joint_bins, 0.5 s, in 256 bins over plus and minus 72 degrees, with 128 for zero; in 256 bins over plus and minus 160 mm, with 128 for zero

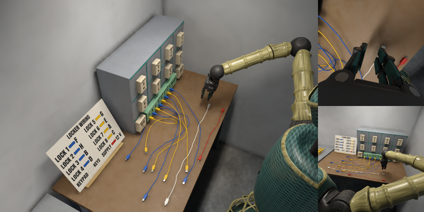R joints 146 63 28 119 -87 -65 119, 658 -427 112, 21 -7 -98, -94 -28 -18, 32. Torso joints 546. Base. Camera 295 818 1265, 36 -61 -71, -86 -51 0

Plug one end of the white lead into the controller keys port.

121 122 126 127 135 122 143 73 128 128 128 128
